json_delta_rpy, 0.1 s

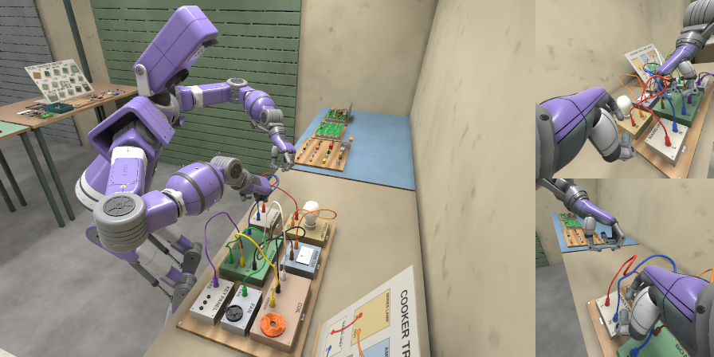R 398 -169 131, -10 36 -93, 96 28 0, 10, tips 17 29 106, 18 65 108, 6 43 74, -10 40 66. L 492 -41 158, -13 -37 -92, -56 79 -24, 14, tips 17 -27 106, 17 -67 107, 7 -44 74, -10 -40 66. Base. Camera 395 -999 694, 5 86 -50, 100 -5 1

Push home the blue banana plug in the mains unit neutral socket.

{"right": {"position": {"x": 4.1, "y": 0.2, "z": -13.4}}, "left": {"position": {"x": 4.0, "y": 5.3, "z": 4.1}, "rotation": {"roll": 0.7, "pitch": -3.1, "yaw": -0.9}}}
